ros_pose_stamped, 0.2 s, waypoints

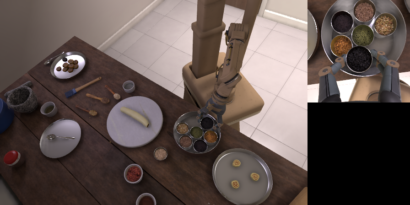R 240 -199 52, 19 -43 -88, -91 -41 0, 48, tips 0 -31 122, 10 31 123, -10 32 123. Camera 586 -449 874, -55 8 -83, 34 93 -13
pose: {position: {x: 0.2402, y: -0.1990, z: 0.0524}, orientation: {x: 0.816, y: -0.526, z: 0.201, w: 0.131}}
gripper: {position: 0.0484}
thumb: {thumb_x: 0.0000, thumb_y: -0.0313, thumb_z: 0.1218}
index: {index_x: 0.0097, index_y: 0.0308, index_z: 0.1229}
middle: {middle_x: -0.0097, middle_y: 0.0321, middle_z: 0.1230}

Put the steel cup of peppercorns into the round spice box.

pose: {position: {x: 0.2458, y: -0.2013, z: 0.0457}, orientation: {x: 0.816, y: -0.526, z: 0.202, w: 0.130}}
gripper: {position: 0.0334}
thumb: {thumb_x: 0.0000, thumb_y: -0.0216, thumb_z: 0.1200}
index: {index_x: 0.0097, index_y: 0.0231, index_z: 0.1219}
middle: {middle_x: -0.0097, middle_y: 0.0251, middle_z: 0.1224}
